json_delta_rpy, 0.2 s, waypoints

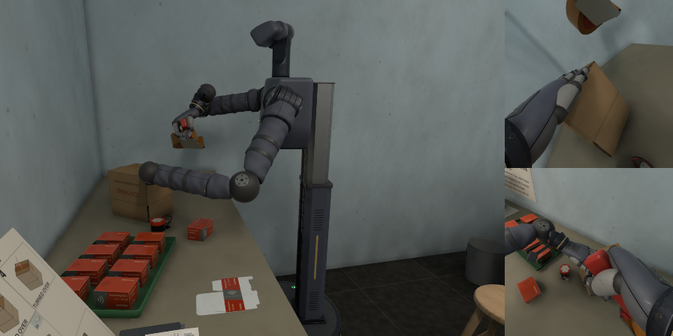R 422 101 1101, -9 33 -94, 97 23 -2, 0, tips 21 59 108, 20 40 78, 5 28 79, -8 22 80, -20 28 83. L 533 131 923, 11 -48 -87, -18 85 -49, 30, tips 56 -104 74, 27 -144 96, 4 -154 101, -18 -145 96, -40 -124 84. Base. Camera 254 1364 1320, -7 -97 -25, -100 7 1

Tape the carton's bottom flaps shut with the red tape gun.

{"right": {"position": {"x": 30.3, "y": -5.4, "z": 53.1}, "rotation": {"roll": 10.9, "pitch": -4.2, "yaw": -5.9}, "grip": 0.01, "thumb": {"thumb_x": 0.1, "thumb_y": 18.0, "thumb_z": -13.1}, "index": {"index_x": -0.2, "index_y": -4.1, "index_z": -7.0}, "middle": {"middle_x": 0.5, "middle_y": -1.6, "middle_z": -8.1}, "ring": {"ring_x": 0.7, "ring_y": -1.8, "ring_z": -7.8}, "little": {"little_x": 2.3, "little_y": -1.9, "little_z": -4.2}}, "left": {"position": {"x": 0.0, "y": 1.7, "z": -6.9}, "rotation": {"roll": 1.6, "pitch": 0.9, "yaw": -0.2}, "grip": 0.15, "thumb": {"thumb_x": -0.4, "thumb_y": -0.1, "thumb_z": 0.1}, "index": {"index_x": -0.2, "index_y": 7.0, "index_z": 7.3}, "middle": {"middle_x": 0.0, "middle_y": 3.0, "middle_z": 3.8}, "ring": {"ring_x": 0.0, "ring_y": 4.0, "ring_z": 4.0}, "little": {"little_x": 0.0, "little_y": 1.0, "little_z": 1.0}}}
